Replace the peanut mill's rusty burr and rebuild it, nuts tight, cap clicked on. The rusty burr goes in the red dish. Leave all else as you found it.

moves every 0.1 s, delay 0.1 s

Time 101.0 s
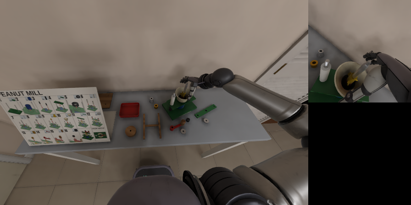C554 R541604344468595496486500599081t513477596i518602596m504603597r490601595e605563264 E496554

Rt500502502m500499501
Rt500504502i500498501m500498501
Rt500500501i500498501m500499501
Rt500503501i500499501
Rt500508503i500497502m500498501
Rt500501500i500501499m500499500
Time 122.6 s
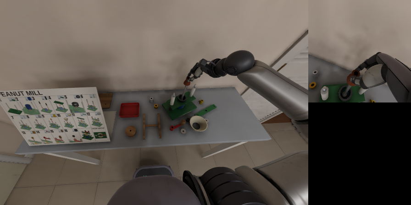C554 R541579344453588506512499599006t513526604i513552605m506538553r491534548e605560261 E496554

R444511494500502500500m500500499r500501499
R438525493500502500500
R436532493500502500500
R437537493500502500500e472483538
R437538493500502500500e467485542
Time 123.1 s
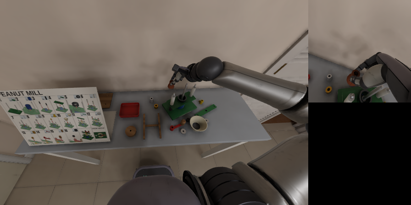C554 R519585342454588507514499599006t513526604i513552605m506538552r491535547e599551270 E496554

R438539493500502501500e462489544
R438539493500502501500e456492546
R438540492500502501500e451497546
R438540492500502501500
R439541493500503501500
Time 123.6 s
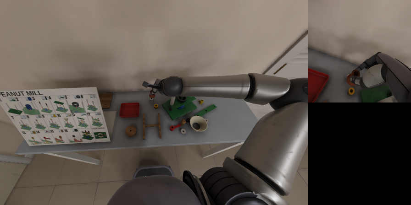C554 R496601340454588508517500599006t513526604i513552605m506538552r491535547e584546287 E496554

R440541493
R440541493501503500500
R440541493
R445538493501502500500
R454532494
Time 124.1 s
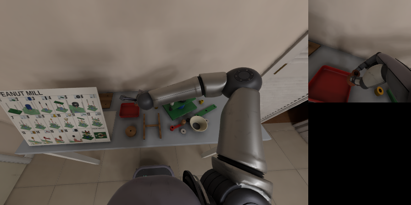C554 R473618337454588510520500598006t513526604i513552605m506538552r491535547e560550303 E496554

R467523495
hold
R492505498
hold
hold
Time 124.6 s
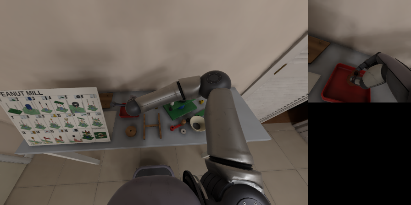C554 R462625336454588511521499598006t513526604i513552605m506538552r491535547e546556307 E496554

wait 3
R500499498
hold
hold
R500499499
hold
hold
R499511499
R499521499e498518504
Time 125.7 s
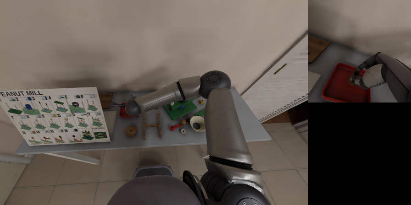C554 R463625336454588511521499598006t513526604i513552605m506538552r491535547e546556307 E496554

R499525499e496519504
R499520500
hold
R499505499
hold
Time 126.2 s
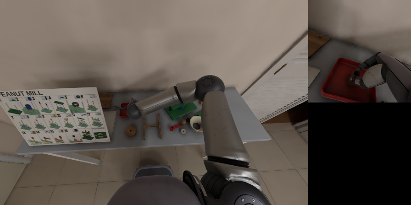C554 R462633336454588511521499598006t513526604i513552605m506538552r491535547e545562308 E496554

hold
hold
R500499499
Rt502511497i502489497r500501500
Rt501504499i501496499r500501500
Rt500499500i500501500r500499500
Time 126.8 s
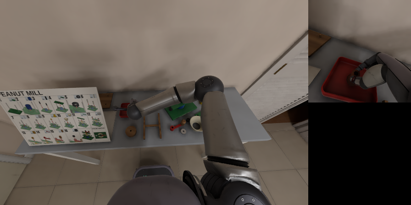C554 R462633336454588511521499598006t513526604i513552606m506538552r491536547e545562308 E496554

Rt500498500i500502500r500499500
Rt500497500i500503500
Rt500496500i500504500
Rt500493500i500507500m500499504r500499504
Rm500499505
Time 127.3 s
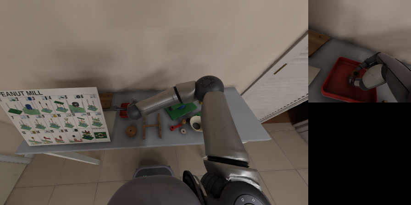C554 R462633336454588511521499598013t513522605i513557606m506538552r491535547e545562308 E496554

Rm500500505r500499505
Rm499500505r500499505
Rm499500505r500500504
Rr500500503
Rm500500502
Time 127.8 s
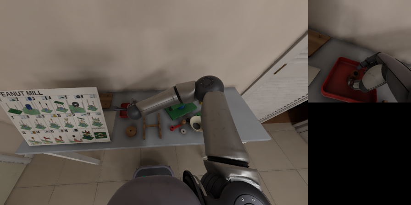C554 R462633336454588511521499598020t513517605i513562606m505536561r491534554e545562308 E496554

R499494499m500500501
R502488500
R514481506m500500501
R529479512499501500500
R543481519499502500500
R553486522499503500500
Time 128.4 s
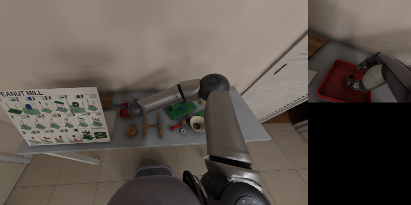C554 R466629337454588511521499598020t513517605i513562606m505536562r491534555e549559307 E496554

R557491524500504500500
R559494525
R559496525500503500500
R557498524499503500500
R549498521
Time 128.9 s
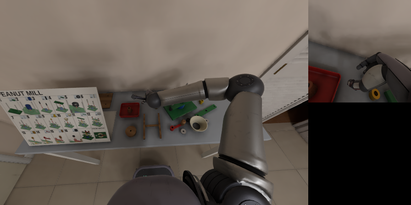C554 R487625347454588512525500597020t513517605i513562606m505536562r491534555e567555302 E496554

R538499516500502500500
R524499510
hold
hold
hold
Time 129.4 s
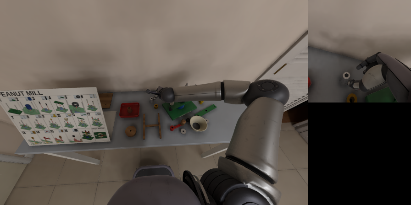C554 R501625353454588513528501596020t513517605i513562606m505536562r491534555e577555296 E496554

hold
hold
R492512502500504499500
R485524504500506499500
R482529504500506499500
R484526504
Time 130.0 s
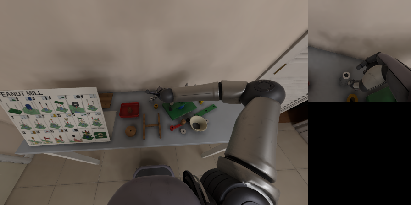C554 R500627354455588514530500595020t513517605i513562606m505536562r491534555e575557298 E496554

R490516502
R495508500
hold
hold
hold
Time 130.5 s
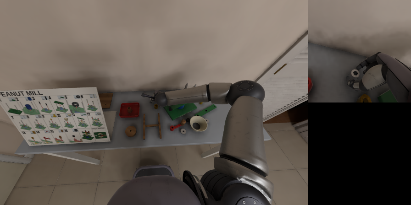C554 R497634355456589515533500594020t513517605i513562606m505536562r491534555e570561302 E496554

Rt500505500i500495500
Ri500494500
Rt500505500i500494500
Rt500505500i500493500
Rt500505500i500493500
Ri500493500
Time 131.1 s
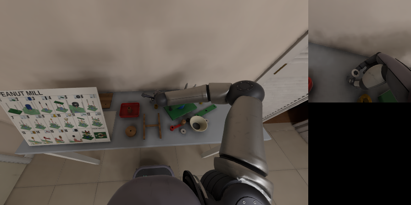C554 R497634355456589515533500594011t513522605i513555606m505536562r491534555e570561302 E496554

Rt499501500i500497499
Rt500506498i501492497m500500499
Rt501512496i502488495m500500497r500500498
Rt501516495i502485495
R499498499m500500497r500500497
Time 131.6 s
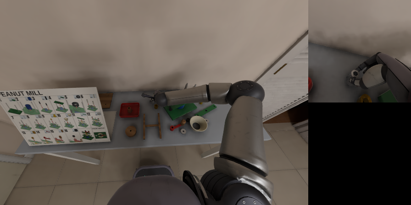C554 R497634355456589515533500594007t513524605i513551605m505537562r491534555e570561302 E496554

R499492499m500500497
R500484499r500500498
R503470499m500500497r500500498
R508457497500499500500
R517445495500498500500m500500497r500500498e527474477
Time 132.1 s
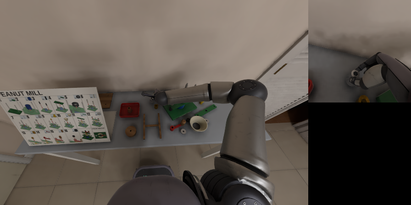C554 R497631355456589515533500594006t512525604i513551606m505537557r491534551e571558301 E496554

R526437492500496500500
R534434490500495500500m500500498r500501498
R539434489500495500500
R543436488500495500500t502515495m500501498r500501498
R546438487500495500500
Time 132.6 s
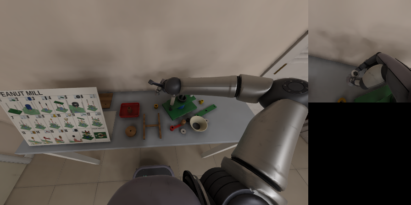C554 R507608353456589513529500596006t512525604i513551606m505537554r491535549e583548289 E496554

R548441486500494501500
R550443485500494501500
R553446485500494500500t502514496r500501499
R554451485500495500500
R550466486500496500500
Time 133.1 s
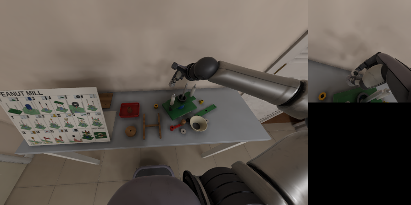C554 R527585348454588510523500597007t513525604i513551606m505538553r491535547e598548270 E496554

R542482488500497500500
R528497492
R514503496
hold
R500502499
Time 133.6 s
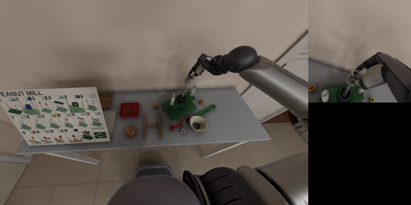C554 R542577344453588509519500598007t513525604i513551606m505538553r491536547e605556260 E496554

hold
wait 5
R498499500
hold
hold
hold
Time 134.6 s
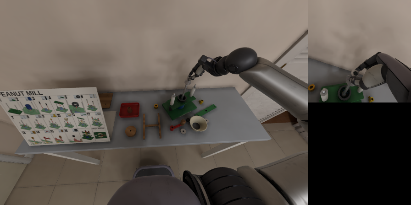C554 R542578344454588509519500598007t513525604i513551606m505538553r491536547e605557260 E496554

hold
R499500500501498499500
R499500501501496499500
R499500502501495499500
R499501502501495499500
R499502501501496499500
R499505500
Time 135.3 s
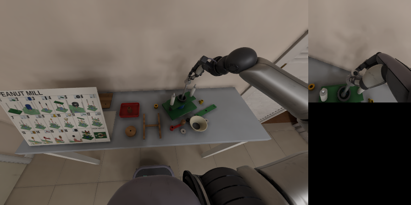C554 R542578345454589508515499599007t513525604i513551606m505538553r491536547e605557260 E496554

R499506499
R499507499
R499507499
R499507500
R498507500
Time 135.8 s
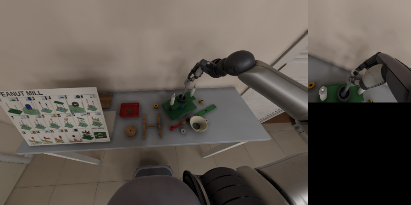C554 R542581345454589507512498599007t513525604i513551606m505538553r491536547e606558260 E496554

R498507500
R498507499
R499505499
hold
hold
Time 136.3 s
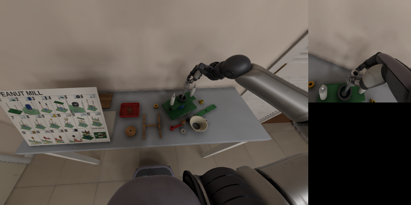C554 R542584345454589507512498599007t513525604i513551606m505538553r491536547e606559260 E496554

hold
R499511500
R499524500500501500500
R499537499500502500500
R499543499500503500500
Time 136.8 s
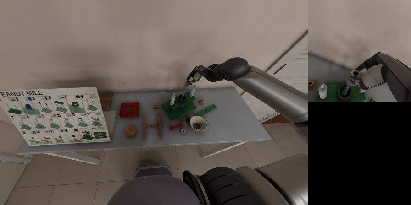C554 R542587345454589507512498599007t513525604i513551606m505538553r491536547e606559260 E496554

R499546499500503500500
R499547499500503500500
R499544499
R499538499500502500500
R499528499
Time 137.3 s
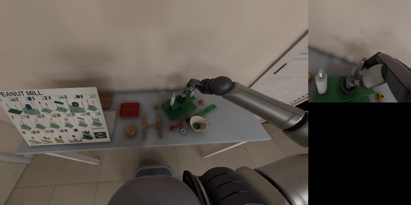C554 R542605345455589509516499599007t513525604i513551606m505538553r491536547e607564259 E496554

R499520499
Rt500514495e501506500
hold
hold
hold
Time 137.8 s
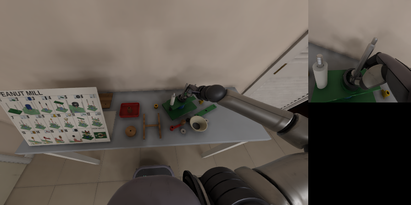C554 R542613344455589509517499598007t513525604i513551606m505538553r491536547e607565260 E496554

R499500500
hold
Rt501511497i502489496
Rt500504499i500496499
Rt500499500i500501500
Rt500498500i500502500
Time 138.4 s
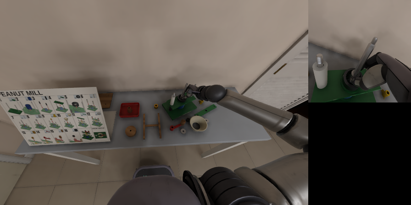C554 R542613345455589509517499598007t513525604i513551606m505538553r491536547e607566260 E496554

Rt500497500i500503500
Rt500496500i500504500
Rt500492500i499509500m500499504r500499504
Rt500495500m500499503r500498505
Ri500505499m500499507r500498506
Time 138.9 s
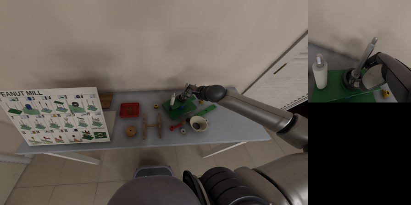C554 R542613345455589509517499598013t512521604i513555606m505538553r491536547e607566260 E496554

Rm500499506r500499505
R499497499m500500505r500500504
R499484499m500500503
R499468500
R499452500
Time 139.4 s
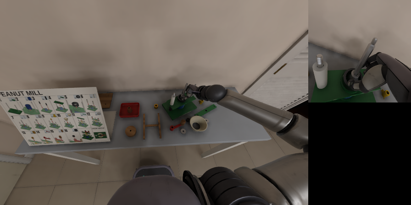C554 R542613344455589509517499598020t512516604i513562605m505536561r491534555e607566260 E496554

R498441500
R498436499
R502437500
R519457502500501500500
R539482505500503500500
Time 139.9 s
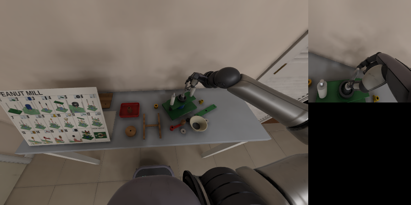C554 R542591345455589509518498598020t512516604i513562605m505536562r491534555e606561260 E496554

R552511506500505500500
R557531507499506501500
R554545507499507500500
R550551506499507500500
R547555506500508500500
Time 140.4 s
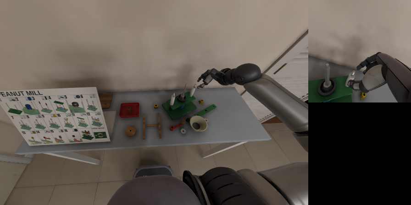C554 R560593347455588512523499597020t512516604i513562605m505536562r491534555e609568253 E496554

R545557505500508500500
R543559505500508500500
R540559504500507500500
R534552504500506500500
R526542503
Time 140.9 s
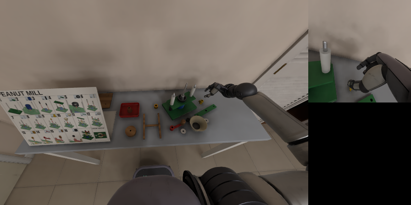C554 R578615350455588516533500594020t512516604i513562605m505536562r491534555e610576248 E496554

R516527502
hold
R503504500
hold
hold
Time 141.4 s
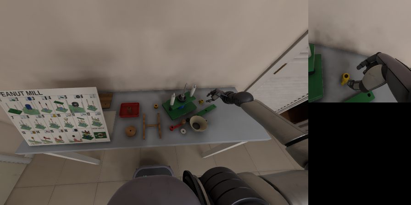C554 R585626351456588517536500593020t512516604i513562605m505536562r491534555e609576248 E496554

hold
R493511503i500501500
R487523505499499499500t500505500i500497500
R485528506t500502500i500499500
R486525505t500505500i500496500
R491516503500500500500t500499500i500500501
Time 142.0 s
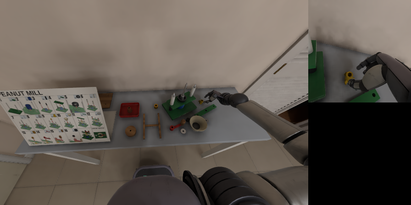C554 R583632352456588516535500593017t512519604i513561605m505536562r491534555e609573252 E496554

hold
Ri500501500
hold
hold
hold
Rt501504500i500496500
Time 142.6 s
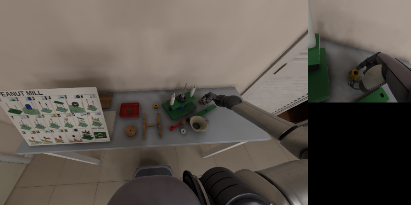C554 R581636353456588516535500593018t512518604i513561605m505536562r491534555e608572255 E496554

hold
Rt500504500i500495500
Rt500503500i500495500
Rt500503500i500495500
Rt500503500i500495500
Rt500503500i500495500
